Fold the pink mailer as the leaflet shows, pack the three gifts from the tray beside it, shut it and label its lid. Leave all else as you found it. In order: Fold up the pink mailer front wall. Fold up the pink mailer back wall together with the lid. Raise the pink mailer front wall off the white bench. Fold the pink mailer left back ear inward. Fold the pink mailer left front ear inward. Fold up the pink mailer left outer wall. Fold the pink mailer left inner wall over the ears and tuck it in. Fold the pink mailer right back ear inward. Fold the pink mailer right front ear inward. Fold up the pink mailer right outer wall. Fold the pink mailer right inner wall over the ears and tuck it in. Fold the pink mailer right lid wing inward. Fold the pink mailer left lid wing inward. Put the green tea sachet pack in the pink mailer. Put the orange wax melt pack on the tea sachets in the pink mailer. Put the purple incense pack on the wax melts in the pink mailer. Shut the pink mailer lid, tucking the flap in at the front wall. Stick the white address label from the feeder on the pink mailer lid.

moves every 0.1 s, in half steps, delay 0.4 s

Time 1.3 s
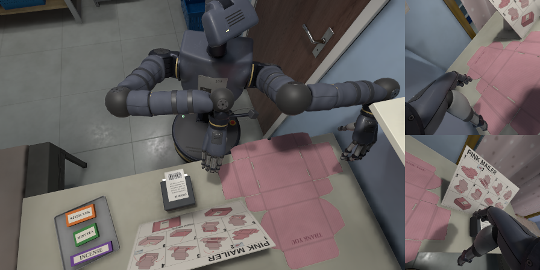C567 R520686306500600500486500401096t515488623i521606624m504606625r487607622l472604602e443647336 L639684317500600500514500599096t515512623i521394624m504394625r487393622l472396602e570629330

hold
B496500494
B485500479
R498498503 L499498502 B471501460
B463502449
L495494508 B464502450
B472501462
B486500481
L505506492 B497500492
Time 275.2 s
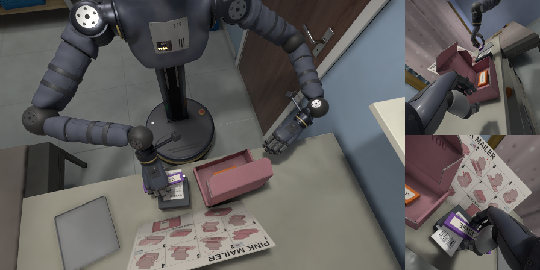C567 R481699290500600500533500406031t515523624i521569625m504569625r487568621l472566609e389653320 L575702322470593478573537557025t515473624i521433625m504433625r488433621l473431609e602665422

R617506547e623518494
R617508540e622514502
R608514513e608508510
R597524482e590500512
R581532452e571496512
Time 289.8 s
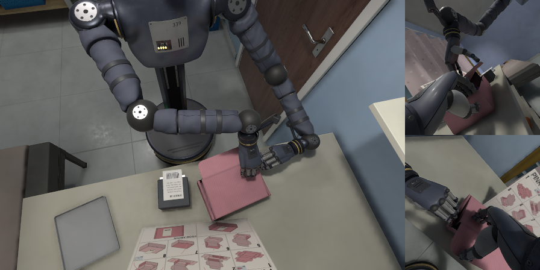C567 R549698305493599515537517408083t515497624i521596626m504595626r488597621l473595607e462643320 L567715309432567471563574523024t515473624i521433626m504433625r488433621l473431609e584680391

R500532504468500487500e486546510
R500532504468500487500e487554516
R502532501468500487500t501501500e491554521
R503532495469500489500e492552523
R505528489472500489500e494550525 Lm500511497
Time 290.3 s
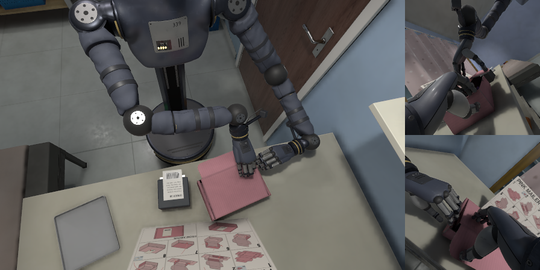C567 R549707306506599484537483409085t515497624i521596626m503596625r488597621l473595607e458652321 L567715309432567472563574523024t515473624i521433625m504434625r488433621l473431609e584680391

R507516481478500490500e494536520
R510506478486500496500t501504501e499520513
R507502481494500498500
R505504489t501506501
hold
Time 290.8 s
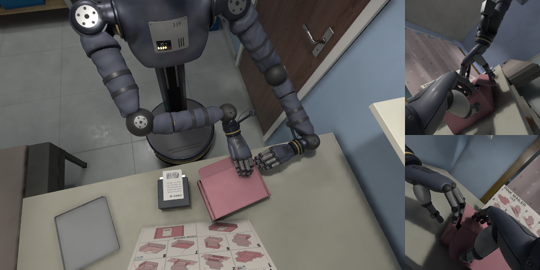C567 R550712303516591461534458416087t515494624i521596626m503596625r488597621l473596607e455665326 L567715309432567472563574523024t515473624i521433625m504434625r488433621l473431609e584680391

Rt500507501
Rt500507501
R504502491
R507498485506500502500t500507502 Lm501510497
R509492479509500504500t500508502e503498499
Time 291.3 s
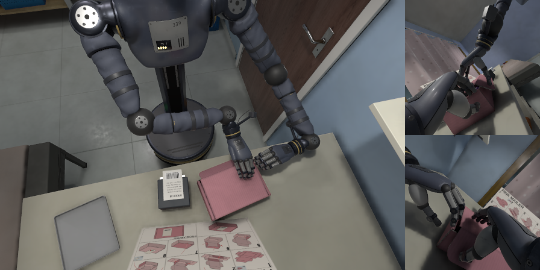C567 R550712302516590459534456417086t515495624i521596626m503596625r488597621l473596607e456666327 L567715309432567472563574523024t515473624i521433625m504434625r488433621l473431609e584680391

R508488477509500504500
R507488478511500505500
R509486479511500505500t501508501
R507486481513500506500
R509486479516500505500
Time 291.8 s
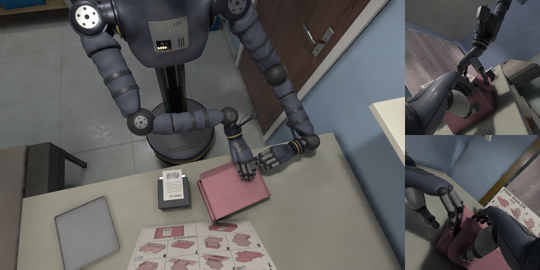C567 R551710300515592464535461415085t515496625i521596626m503596625r488597621l473596607e456665327 L567715309432567472563574523025t515473624i521433625m504433625r488433621l473431609e584680391

R509486479516500505500
R509486479516502508500t500508500
R507488481515500507500
R506494487508500503500t500509501
hold
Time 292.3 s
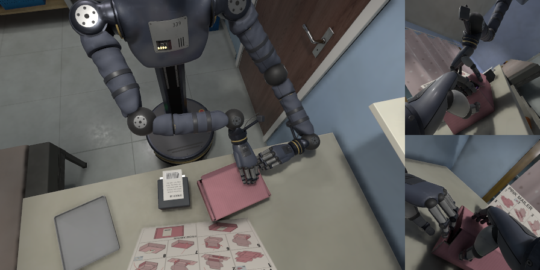C567 R553706297510597476536474411085t515496625i521596626m503596625r488597621l473596607e458661325 L567715309432567472563574523025t515473624i521433625m504433625r488433621l473431609e584680391

hold
Rt501508501
hold
R505502489506500502500e504482493
R505498484513500506500e512466489
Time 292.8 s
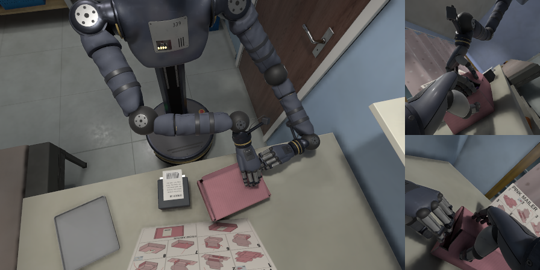C567 R553704296507598483537481409084t515497624i521596626m503596625r488597621l473596607e459659325 L567715309432567472563574523025t515473624i521433625m504433625r488433621l473431609e584680391

R507502481513500506500e514470493
R507510481509500504500
R507516485 Li500511497
R504520491498500499500 Lm500510497
R502524497 Li500511498m500510498
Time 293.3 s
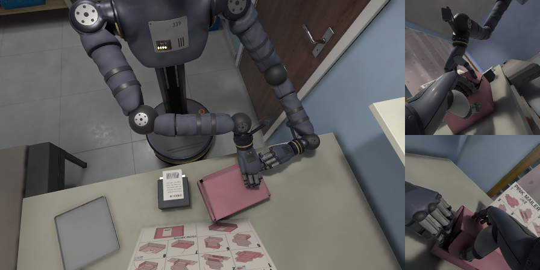C567 R554704294504599490537489408084t515498624i521596626m503596625r488597621l473596607e461654324 L567715309432567472563574523025t515473624i521433625m504433625r488433621l473431609e584680390

R501524498498502499500m501500500
R501522498m501499501
R500516496502500501500
Rm501498501
Ri501499500m501497501 Li500511497
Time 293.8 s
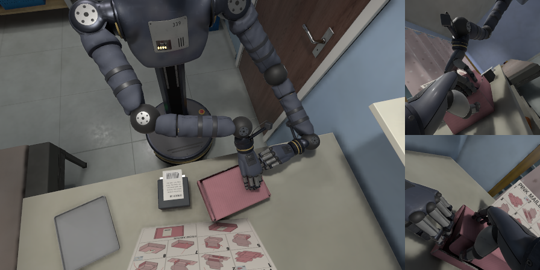C567 R554707294505599488537487408085t515497624i521597626m504598625r488597621l473596607e462656325 L567715309432567471563574523025t515473624i521433626m504433626r488433621l473431609e584680390

Rt500505502i501501500m501499501r500502500l500503498
R501512498502500501500i501502500
R498510506500500500500 Li500512496m500511497
R495508516497500498500i500501500
R492506523494500498500t500502500i499498500m500499500r500495500l499500500
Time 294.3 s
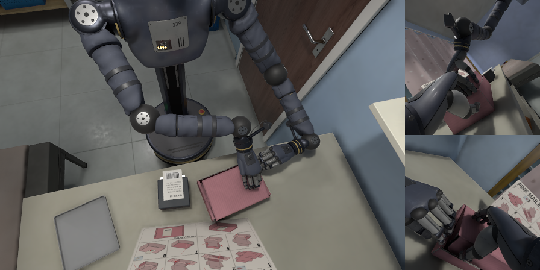C567 R554707294505599487537486408086t515496624i521597625m504598625r488597621l473596607e461656325 L567715309432567471563574523025t515473624i521433626m504433626r488433621l473431609e584680390

R490504530496500500500t500503500i499495501m499497500l499499500
R490504530498500499500t500505500i499493501m499496500r500502500l499504498
R492504528t499495499i500499500m500499500 Lm501510497
R492504528500500500500i500502500
R488506526r500501500e492502497
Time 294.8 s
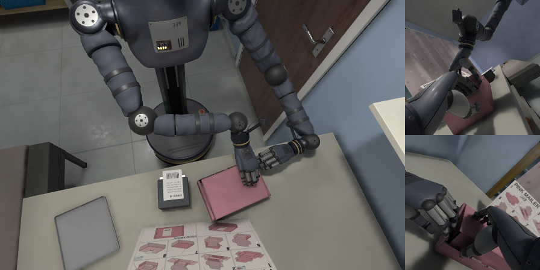C567 R552708299507598481536480409084t516500626i521598625m504600625r488595621l473593608e459659325 L567715309432567472563574523024t515473624i521433625m504433625r488433621l473431609e584680391

R485508524m500499500
R484512518m500498500
R482516517
R487522513503500502500i500499500m500498500
R492528509505500503500m500498500 Li499512496
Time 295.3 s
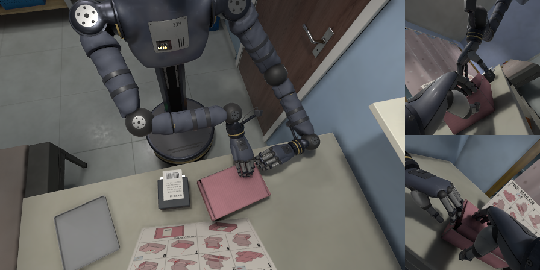C567 R548708307508598480536479409089t515496625i521600625m504600625r488599621l473595607e456661324 L567715309432567472563574523025t515473624i521433625m504433625r488433621l473431609e584679390

R497526505505500503500m499497500 Li499512496
R499520502 Li499512497
R501514498504500500500 Lm500509498
hold
R502508497502500501500
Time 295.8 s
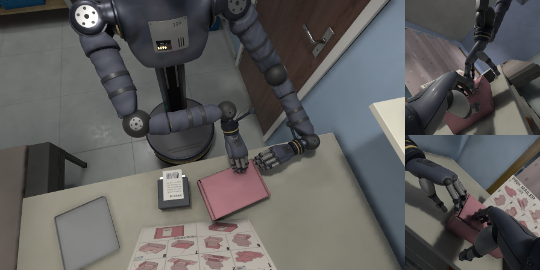C567 R545713311507598483536481409088t515496625i521598626m504599625r488599621l473595607e453664325 L567715309432567472563574523024t515473624i521433625m504433625r488433621l473431609e584679390

Rm501498501
R502500497
R503490495
R504472493e502482489
R504458493m500501500e504476486
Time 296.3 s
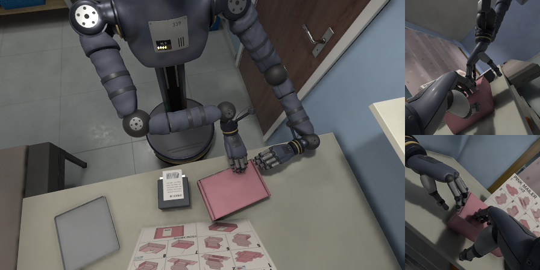C567 R544714311507598483536481409088t515496625i521598626m503599625r488599621l473595607e453664325 L567715309432567472563574523025t515473624i521433625m503433625r488433621l473431609e584679390

R504462493
R503474495 Lm501510498
R503486495
hold
R502502497
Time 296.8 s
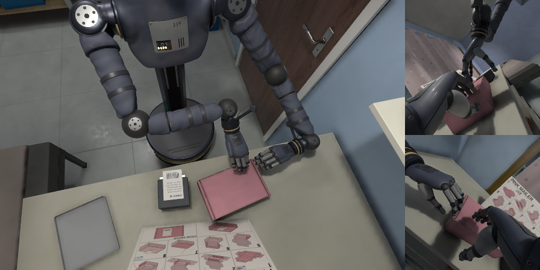C567 R545706311506598484536482409087t515496625i521598626m504598626r488599621l473595607e453661323 L567715309432567472563574523025t515473624i521433625m504433625r488433621l473431609e584680391

hold
R502502494
R495502482506500502500 L501520503m501510497
R487500465513498506500 L502508504505500496500
R472498439521498509500 L505488503502500497500
R461496420528496511500 L509468504500500500500t500503500i500508497m501505498r500498500l499498500e517490518
R455494414532496513500 L516460501504496505500t500511500i500494500m500491501r500489500l500490500
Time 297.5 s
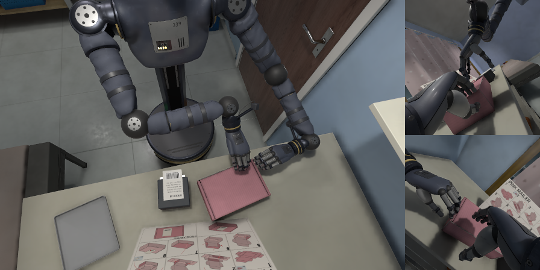C567 R544704309506599485537484408087t515496625i521598626m504598625r488599621l473595607e453660322 L567715309432568472563574523025t515473624i521433625m504433625r488433621l473431609e584680391

R454492413532496513500 L522462500509490508500t500515500i500480503m499479502r500485500l500488500
R462494411530496512500 L528472497516484513500i500478503m499481502
R475498410524496511500e519464493 L534482496521480516500i500485501m499488501l500495500
R499504413515498507500e543454499 L533490493522478517500m500495500l500496500
R521508419e567448510 L531492492521478516500
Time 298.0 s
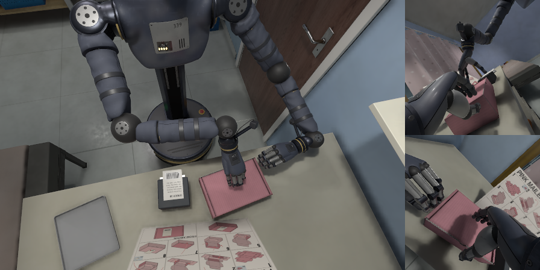C567 R535703292496600508539508409087t515496625i521598626m504598625r488599621l473595607e446654317 L570709309431567472561574527029t515480624i521437623m505435624r488426621l473424609e588678395

R524516432e574462522 L525492490521480516500
R518528454 L520492487522480517500
R507542478 L513494475524478515500
R499548497 L503496459524478515500
R496536509 L494500444522478517500
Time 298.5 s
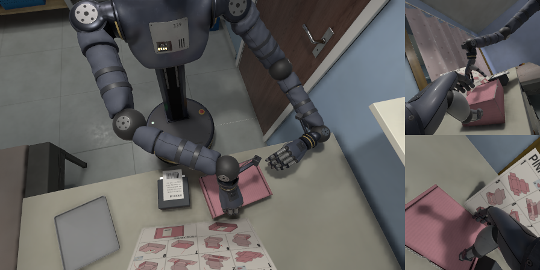C567 R534704270489597523540526412087t515496625i521598626m504598625r488599621l473595607e459643318 L578704307427562471543575551055t515488624i521418625m504418625r488417621l473415609e590677398

R495518523 L483506434522476517500
R492504531 L477506433524476515500
R488500537 L475506432524478515500
R488500540 L475506432522478517500e486500470
R490500538 L477508433522476517500e486498470
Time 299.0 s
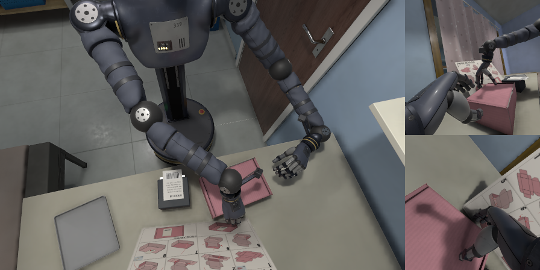C567 R535713267489597523540525412087t515496625i521598626m504598625r488599621l473595607e462647321 L580703297424557469520566572055t515489624i521418625m504418625r488417621l473415609e587678395

R492500538 L477508433522476517500
R492500538 L477506433524478515500
R493500533i500499500e479500491 L475508432524478515500
R493500526 L477508433524476515500
R497498515 L477508433522476517500
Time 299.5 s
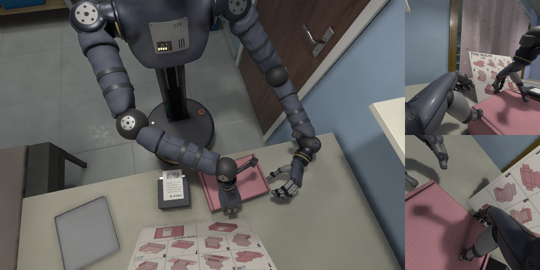C567 R532713277490597522540524412088t515496625i521599625m504598625r488599621l473595607e451650317 L573705278422552465493549587055t515489624i521418625m504418625r488417621l473415609e583678386

R502494501i501499500 L477506433522478517500
R503476495t500504500i500495500m500495500r500495500l500496502 L475506432524478515500
R502452494i500495500 L477506433524476515500
R499444497i500495500m500495500r500495500 L480506439520480513500
R500452500t500503500i500495500m500495500r500495500 L484504454515484510500
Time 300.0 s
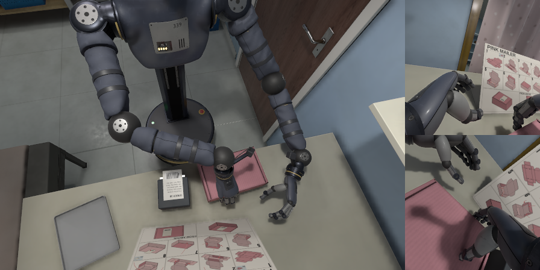C567 R531713284490597522540524412087t515496625i521598625m504598625r488599621l473595607e448650316 L567707260422547459469526591056t515488624i521418625m504418625r488417621l473415609e577676374

R500470500t500503500 L490502472510490506500
R500488500t500503500
Rt500501500
Rt500503500i500497500m500499500
Rt500501500i500501500m499500500 L500500500
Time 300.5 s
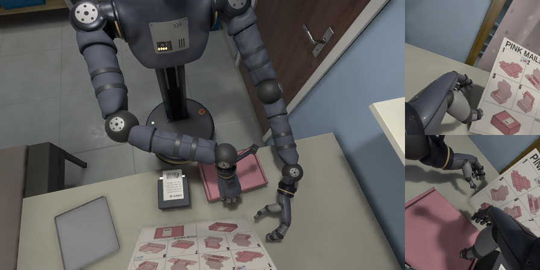C567 R531702283490597522540525412074t515501625i521590625m504590625r488591621l473591608e447645314 L562708244423546455451505587055t515488624i521418625m504418625r488417621l473415609e569669362

Rt500502500i500499500m500499500
Rt500500499i500501500m500501500
hold
hold
R500496504
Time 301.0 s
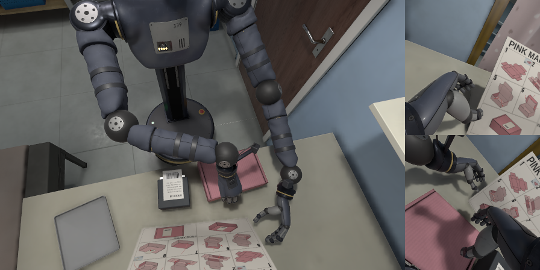C567 R531701283489597522540525412070t515504625i521589625m504589625r488590621l473591608e447645314 L562708243424546454451504587055t515488624i521418625m504418625r488417621l473415609e569669361

hold
hold
hold
R489498510495500497500t500507501i500495500m500495500r500495500l500494501 L488500500
R479496522487502491500t500514501i500488500m500488500r500488500l500487501 L475500498
R464496534479506489500t500513500i500488500m500488500r500488500l500488500e435506487 L459500497
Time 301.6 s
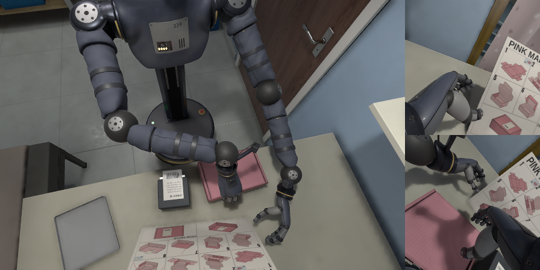C567 R531701283490597522540525412070t515504624i521589625m504590625r488590621l473591608e447644314 L561708243424546454451504587055t515488624i521418625m504418625r488417621l473415609e569669361

R455494545474508485500t500510500i500488500m500488500r500488500l500490500 L449500498500498500500e502506508
R451494550470508483500t500509500i500495500m500495500r500490500l500496500 L453500503e510506511
R452496552470506483500t500502500i500495500m500494500r500495500l500496500 L465502511502500501500e514508516
R455496552469506485500t500503500i500496500m500495500r500497500l500497500 L479500518502502501500e519508519
R454498549469508485500t500502499i500498499m500498499 L494500525501504498500e525504523
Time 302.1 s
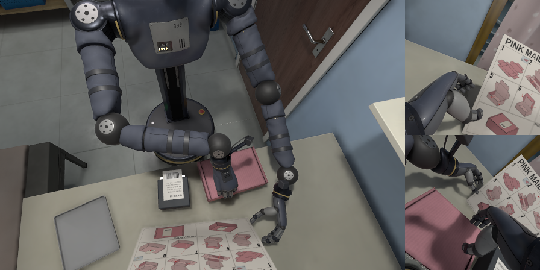C567 R525699289498600508538508408042t515518624i521575625m504576626r488577622l473577609e435646311 L554708243424546454450504587055t515488624i521418625m504418625r488417621l473415609e569670363

R454500546470508483500t501510498i500495499m500498499 L498498529501508498500e528502523
R451502542470508483500t500502500i500499500m500499500 L498498529501508498500
R447508537470508488500t500505499i500497500m500497500 L498498529502508497500
R443514533468508491500t499496501i500502501m500500501 L498498529500508496500
R439520528466508494500m500501500e474528514 L499498531500508496500i501500500
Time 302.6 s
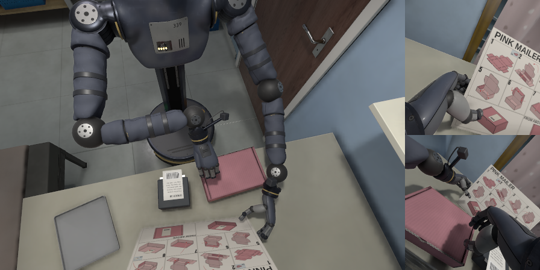C567 R514698300512597481531478408031t515524624i521569625m504570625r488570622l473572609e420652312 L549709247423546456452503587056t515488624i521418625m504418625r488417621l473415609e574672368

R437526524466508497500m500501500e478528516 L499500531502510497500
R434530517466508497500t500499500e476528518 L499498528501510498500
R434532514464508496500e468540527 L497498527501508498500
R433532512464510496500e458554540 L499500523501506498500
R436532511466510497500e453558551 L499498516501504498500
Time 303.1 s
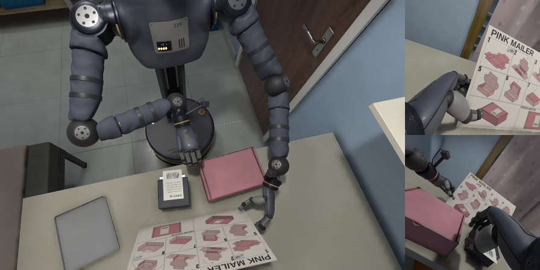C567 R498701308519586452521449417029t515525624i521569626m504569625r488570622l473572609e412660316 L548709255422549462458504591056t515489624i521418625m504418625r488417621l473415609e581671374

R450532501464508496500e460550548 L499498509i499501500
R468532491466504494500e475540539
R485526486473502494500e490530527
R496518483481500497500e498520518
R502508489e501510510
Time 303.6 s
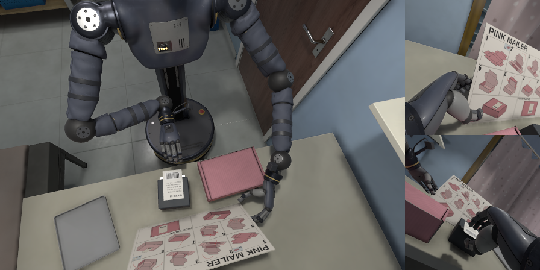C567 R480710310516563424512422438030t515525624i521569626m504569625r488570622l473572609e402673327 L548708261421551467464503593056t515489624i521417625m504418625r488417621l473415609e584671378

hold
R500498500500500500500
R500500500
L501500498
R502500494 L504500493
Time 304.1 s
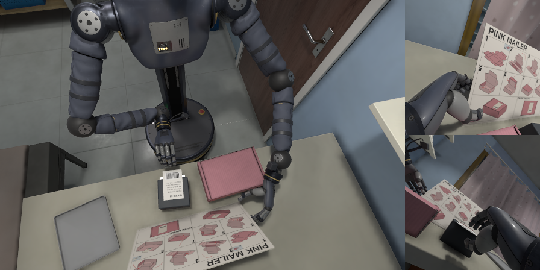C567 R478714307517550415510413451030t515525624i521569626m504569625r488570622l473572609e400677331 L548708261420551467464503593056t515489624i521418625m504418625r488417621l473415609e584671378

R501500487e493504507 L513498487498502499500
R502500478e485506512 L535492489
R502500471e485506512 L558486499t500495500i500504500m500504500r500504500l500504500
R503498466e491500503 L557484511497506493500t500488500i500512500m500512500r500512500l500512500
R503500469 L543484518494512487500t500488500i500512500m500512500r500512500l500512500
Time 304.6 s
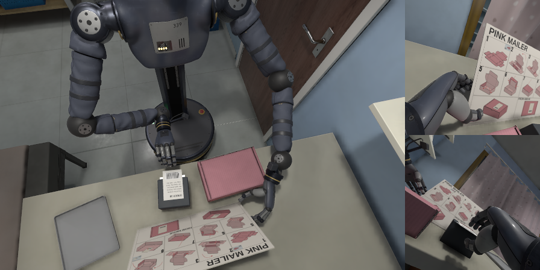C567 R478714305517550415510414451030t515525624i521569626m504569625r488570622l473572609e400677331 L550708259420551468465504594056t515489624i521418625m504418625r488417621l473415609e583671376

R502500475 L522486521492516483500t500490500i500507500m500510500r500510500l500510500
R501500484t500504500i500494500m500496500r500496500l500496500 L506488520489522476500t500497500m500501500
R500498493m500495500r500495500 L495490523488524474500i500503500m500502500
Rt500504500i500493499m500495500r500495500l500495500 L491490525487524475500t500499500i500502500m500501500
R500500500t500504500i500493499m500495500r500495500l500495500 L492492528487526475500t500492498i500505499m500504499
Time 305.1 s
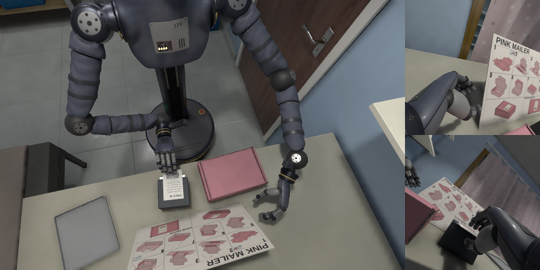C567 R479714298517550415510414451030t515525624i521569626m504569625r488570622l473572609e397677332 L561705263423557472472510596031t515476624i521430625m504431625r488430621l473428609e586669378

Rt500504500m500495500r500495500l500495500 L493492526486526474500t500498500i500502500m500501500
Rt500504500i500496500m500495500r500495500l500494500 L491490525486526474500t500494499i500504499m500502500
Rt500504500i500496500m500495500r500495500l500494500 L490490527488524474500t500501500i501500500m500499500
Rt500504500m500495500r500495500l500494500 L493490526488524474500t500502501i500498501
Rt500504500i500496500m500495500r500495500l500494500 L490490527487526475500m500499500e515484510
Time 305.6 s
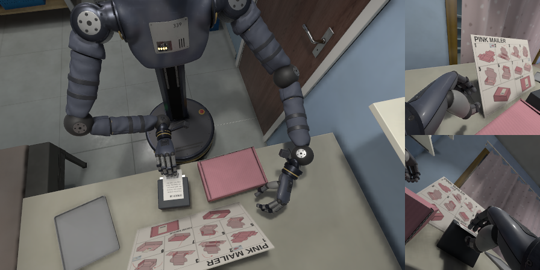C567 R479714297517550415510413451014t515531624i521559625m504561625r488562622l473564610e397677332 L560703270433572481499525597022t515471623i521435625m504434625r488432621l473430609e589668380

Rt500504500i500496500m500495500r500495500l500494500 L492492528487526475500i500499500
Rt500504500i500497500m500499500r500495500 L492490528487524475500
Rt500505500i500501500 L490492527487524475500
Rt500504500m500500499 L490490527487524475500
Rt501507497i500495498m500496498l500497500 L490492527488524474500
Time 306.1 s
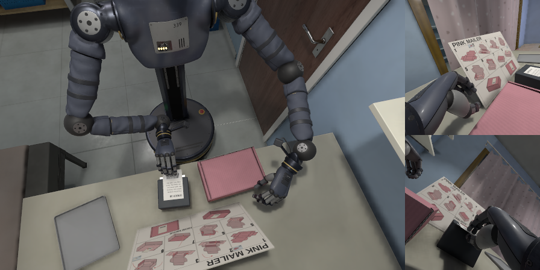C567 R479713297517550415510413451003t515536624i521554626m504555626r488554622l472555610e397677332 L558701277448584486529533590025t515473625i521433626m504433625r488432621l473430609e593664383

Rt501513495i499490497m500494498r500497499 L490492527488526474500
Rt502517493i499488496m500492497r500496498 L490492527487526475500
Rt502516494 L493492526487524475500
Rr501496498 L493494522491520480500
Rt502514495 L493496515494514487500
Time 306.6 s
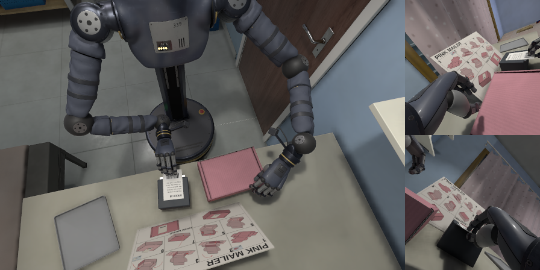C567 R479713297517550415510413451000t515539624i521554625m504554626r487552622l472550610e397677332 L555699285469594484559532574025t515473625i521434625m504433625r488432621l473430609e596662387

L496498507497508493500
L499500502
L500500500500500500500
hold
R500504500
